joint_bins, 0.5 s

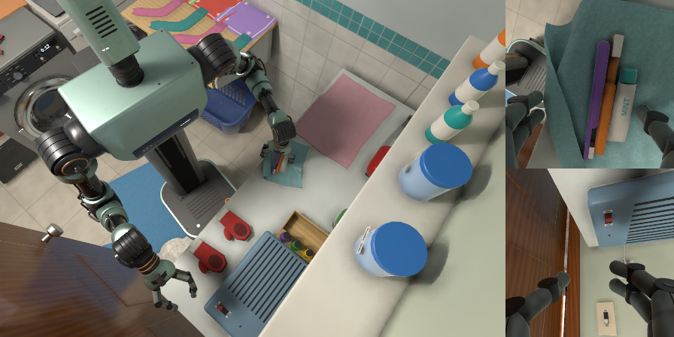R joints -4 12 137 7 -83 -81, 511 -260 1094, 77 0 -64, 0 100 0, 45, tips 0 -32 145, 12 31 146, -12 30 146. L joints -24 35 124 33 -95 -129, 292 333 883, -2 -1 -100, 84 54 -3, 106, tips 0 62 145, 12 -61 146, -12 -61 146. Torso joints 821. Base. Camera 611 -73 2033, -28 24 -93, 64 77 0

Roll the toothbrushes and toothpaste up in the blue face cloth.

128 128 128 128 128 128 92 128 128 128 128 128 128 128 128 128 124 129 131 128 131 130 200 128 125 128 128 131 129 128 130 129 128 128 128 128
